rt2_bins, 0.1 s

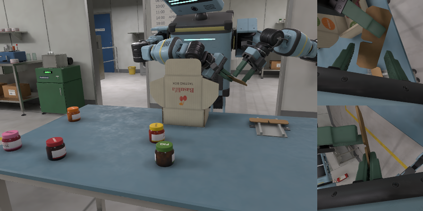R 410 179 167, -39 71 -59, 35 -48 -81, 2. L 436 219 175, 26 -56 -79, -68 47 -56, 62. Base. Camera 1516 198 355, -91 -30 -28, -30 95 -3

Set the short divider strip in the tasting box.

0 128 128 128 128 128 128 255 137 138 130 135 135 139 111 128 128 128
